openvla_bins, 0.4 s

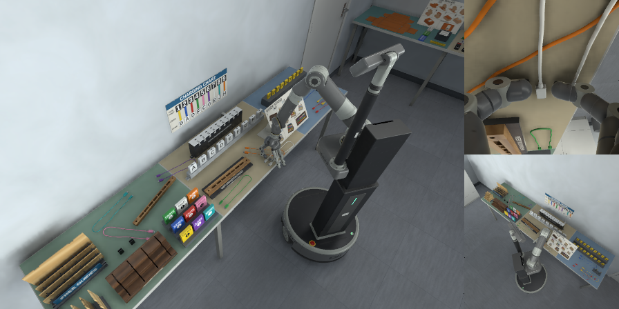R 245 31 1850, -19 85 49, 71 47 -52, 22, tips 0 -24 158, 30 123 159, 0 22 160, -30 123 158. Base. Camera 1442, 0 -65 -76

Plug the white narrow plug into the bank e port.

129 130 128 128 128 128 28 128 132 128 128 128 128 128 124 127 128 128 128 128 128 128
